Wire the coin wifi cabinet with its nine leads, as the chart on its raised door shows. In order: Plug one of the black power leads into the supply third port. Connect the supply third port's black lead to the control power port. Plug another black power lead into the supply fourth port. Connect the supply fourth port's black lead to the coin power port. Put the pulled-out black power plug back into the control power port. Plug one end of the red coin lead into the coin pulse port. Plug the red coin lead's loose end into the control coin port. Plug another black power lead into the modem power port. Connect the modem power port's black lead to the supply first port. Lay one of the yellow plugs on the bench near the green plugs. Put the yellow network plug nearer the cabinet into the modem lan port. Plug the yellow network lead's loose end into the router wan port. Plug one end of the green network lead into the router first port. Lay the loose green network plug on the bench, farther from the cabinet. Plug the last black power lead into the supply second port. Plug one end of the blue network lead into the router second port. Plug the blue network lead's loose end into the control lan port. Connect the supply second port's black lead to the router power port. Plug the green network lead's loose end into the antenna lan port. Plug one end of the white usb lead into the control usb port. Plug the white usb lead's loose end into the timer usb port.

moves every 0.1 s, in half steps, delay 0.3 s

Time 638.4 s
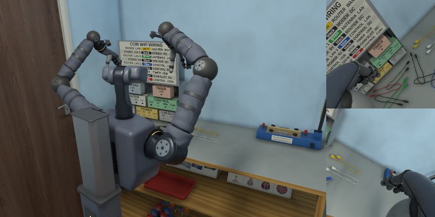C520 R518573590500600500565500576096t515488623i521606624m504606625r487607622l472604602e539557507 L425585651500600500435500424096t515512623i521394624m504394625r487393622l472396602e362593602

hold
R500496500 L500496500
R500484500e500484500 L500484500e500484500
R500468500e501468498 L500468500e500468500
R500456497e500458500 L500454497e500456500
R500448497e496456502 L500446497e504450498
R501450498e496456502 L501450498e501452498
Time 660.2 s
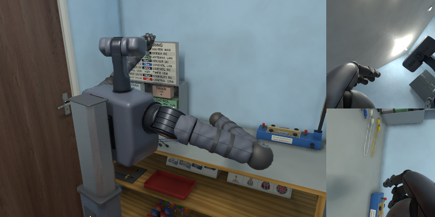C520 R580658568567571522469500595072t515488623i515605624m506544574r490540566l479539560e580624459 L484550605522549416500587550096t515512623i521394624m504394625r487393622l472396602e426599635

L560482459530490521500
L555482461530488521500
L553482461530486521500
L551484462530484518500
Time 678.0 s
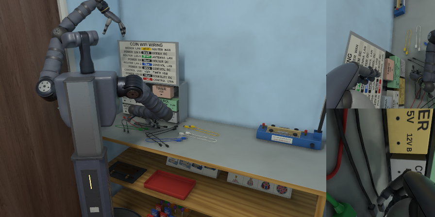C520 R483705711566570473538500593013t515527624i515566626m506544574r490540566l478539560e499657647 L422537692483597515402485485096t515512623i521394624m504394625r487393622l472396602e354534652

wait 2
R500500500502500501500t500505500i500494500
R500500500500500503500
Ri500494500
Rt500504500i501493500
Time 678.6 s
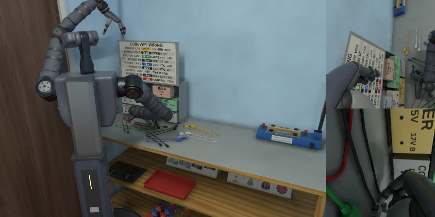C520 R483706711566571474538500593013t515527624i515566626m506544574r490540566l478539560e499657646 L422537692483597515402485485096t515512623i521394624m504394625r487393622l472396602e354534652

Rt500503500i501493499
Rt500504500i501492499
Rt500500499i501496499
R498500499t501510497i502487496m500500499r500500499l501500499
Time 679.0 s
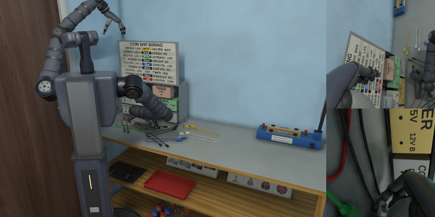C520 R483706712565571474538500593004t515533624i515559626m506544574r490540566l478539560e499657646 L422537692483597515402485485096t515512623i521394624m504394625r487393622l472396602e354534652

R500494497t502521492i504477490m500500497r500500497l501500497
R500484500500498500500t503524491i505476489
R500466500500494500500t502517494i503484493m500500497r500500497l501500497
R497450500500490500500t502512496i501488495m500500497r500500497l501500498
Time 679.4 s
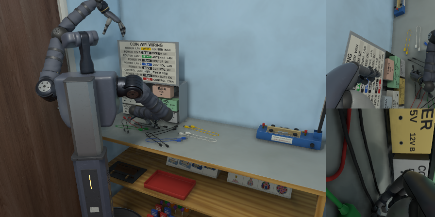C520 R482706711565571474538500593001t515533624i516556626m506544573r490540565l479539559e499657646 L422537692483597515402485485096t515512623i521394624m504394625r487393622l472396602e354534652

R496444502500478503500m500500497r500500497l500500498
R492446503497468503500m500500497r500500497l500500498
R486450507497462503500t502513496i502486495m500500497r500500497l500500498e540466497
R480454511497460503500t502512496i502487495m500500497l500501498
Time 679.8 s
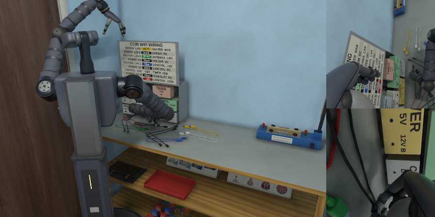C520 R482698712566572478532500595000t515534624i517556626m506544569r490540561l479539555e504654646 L422537692483597515402485485096t515512623i521394624m504394625r487393622l472396602e354534652

R476458516497460503500t502514496i502486495m500500497r500501498l500501498
R473462519496462502500t502512496i502487495m500500497
R468468522499462502500m500501498l500501499
R465476525499462502500m500501498r499501499l500501499
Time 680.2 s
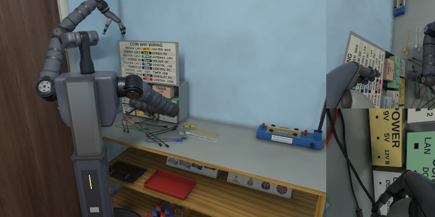C520 R478687715568573498500503600001t515534624i516556626m506544565r491540558l479540553e511647645 L423537692483597515402485485096t515512623i521394624m504394625r487393622l472396602e354534651

R464486527499460502500t502514496i502486495
R462496528500460500500r499501499l500501499
R461508527500460500500t503516494i503483493r500502499
R464518527500462500500t503519493i504480491
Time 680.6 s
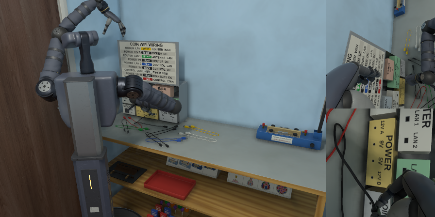C520 R472681720567573514475504597001t515534624i516556626m506545563r490541557l478541551e514643646 L423537692483597515402485485096t515512623i521394624m504394625r487393622l472396602e354534651

R469526526502462501500t503521492i504477490
R473532525503460503500t504524490i505475488
R479534527504460501500t504527489i505473487
R488534529504460501500e514484496
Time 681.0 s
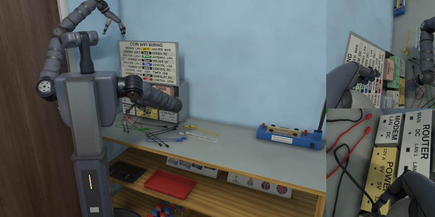C520 R463685727559573535446504584001t515534624i516555626m506545563r490543556l478542551e514642646 L422537692483597515402485485096t515512623i521394624m504394625r487393622l472396602e354534651

R498536533504460501500
R507534535504462501500i505473486
R515532534504468501500
R518528531504476501500
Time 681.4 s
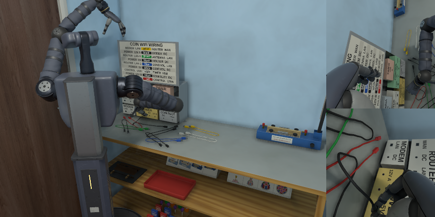C520 R459692734546572552423502564000t515535624i517555626m506545562r490543556l478542551e517640645 L423537692483597515402485485096t515512623i521394624m504394625r487393622l472396602e354534651

R514518523504486501500
R508510512502494501500t504523490i505476489
R503504505t503515495i503484494
Rt502512496i502488495
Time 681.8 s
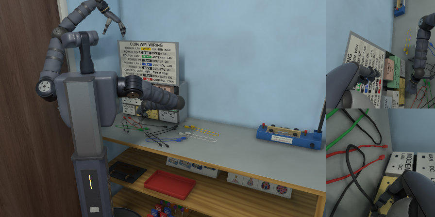C520 R461697741536571561413501550000t515535624i516555626m506545562r490543556l478542551e518638645 L423537692483597515402485485096t515512623i521394624m504394625r487393622l472396602e354534651

hold
Rt502512496
R502498501
R505498510
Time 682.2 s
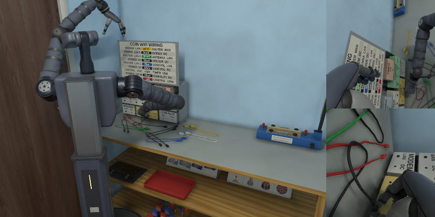C520 R462698742535571562413500549001t515535624i516556626m506545562r490543556l478542551e518638646 L422537692483597515402485485096t515512623i521394624m504394625r487393622l472396602e354534651

R507498517
R504500514
hold
R499498504
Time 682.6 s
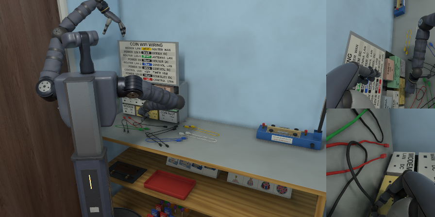C520 R463698743535570562413500549001t516535624i516556626m506545562r490543556l478542551e518637647 L423537692483597515402485485096t515512623i521394624m504394625r487393622l472396602e354534651

R496498505
R500502503t501513496i502486495
R506504500t501512496i502487495
R510502498t501513496i503486495
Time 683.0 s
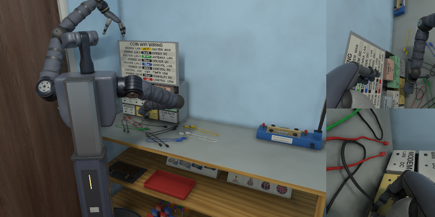C520 R463698745535571562413500549001t516534624i516556626m506545562r490543556l478542551e517637647 L422537692483597515402485485096t515512623i521394624m504394625r487393622l472396602e354534651

R513498498t501516494i503483493
R507496501t502519493i504480492
R500496506t502521492i503477490
R502500507t504524490i505475489
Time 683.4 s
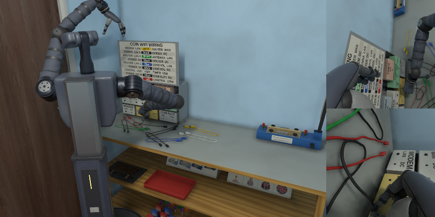C520 R463698744534571562413500549001t516534624i517556626m506545562r490543556l478542551e518637647 L422537692483597515402485485096t515512623i521394624m504394625r487393622l472396602e354534651

R505502507t504527488i505473487
hold
hold
R511500509t504529487i506470484
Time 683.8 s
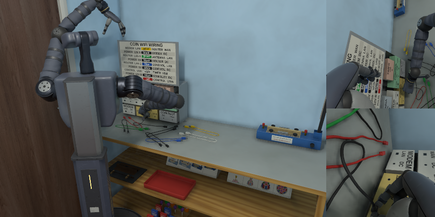C520 R463698745534571562413500549000t516535624i517555626m506545562r490543556l478542551e517637647 L422537692483597515402485485096t515512623i521394624m504394625r487393622l472396602e354534651

R515502513t504531485i506468482
R521502516t504532485
R522502517
R524502515
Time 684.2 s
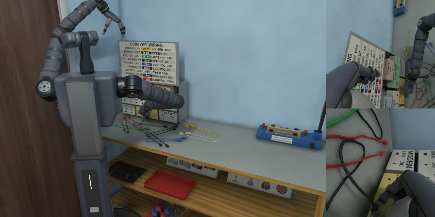C520 R463698745534571562412500548000t516535624i516555626m506545562r490543556l478542551e517636647 L422537692483597515402486485096t515512623i521394624m504394625r487393622l472396602e354534651

Rt503532484
R521502516
R520502517t503531485i507467481
R517504517
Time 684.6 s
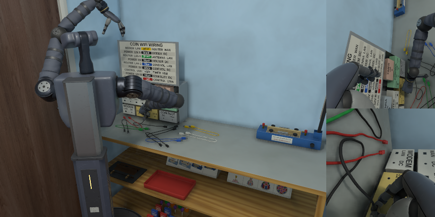C520 R464698746533571562412499548000t517535624i516555626m506545562r490543556l478542551e518636648 L422537691483597515402486485096t515512623i521394624m504394625r487393622l472396602e354534651

R517504517
R517506514
R519504511
R521502510
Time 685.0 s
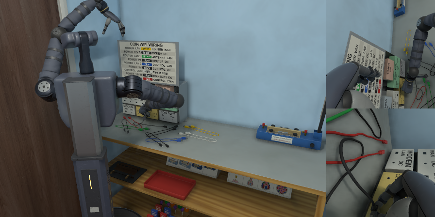C520 R464698746533571562412500548000t517535624i516555626m506545562r490543556l478542551e517636648 L422537691483597515402486485096t515512623i521394624m504394625r487393622l472396602e354534651

R521502510
R512500505
R503500500
R503500500
